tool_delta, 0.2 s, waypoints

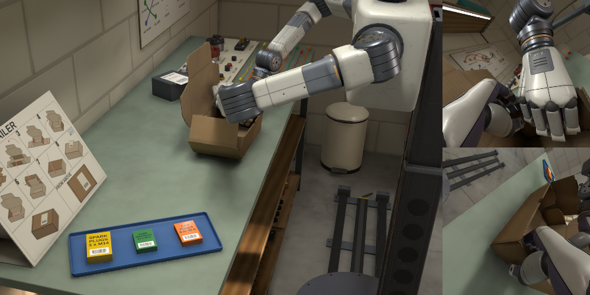R 98 835 1767, -31 93 17, -25 10 -96, 6, tips 15 36 123, 21 58 124, 4 56 123, -13 59 121, -27 58 109. L 35 778 1772, 0 83 55, 4 55 -83, 12, tips 15 -34 124, 21 -61 126, 4 -61 125, -13 -61 121, -28 -63 109. Base. Camera 1704, 1 47 88, 100 -1 0

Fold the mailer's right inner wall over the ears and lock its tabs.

R499500501500500500494t503521492i499490496m500495497r500499500l500500500 L499501481498500500538t500524500i500476499m500474501r501479500l500481501 B500500500
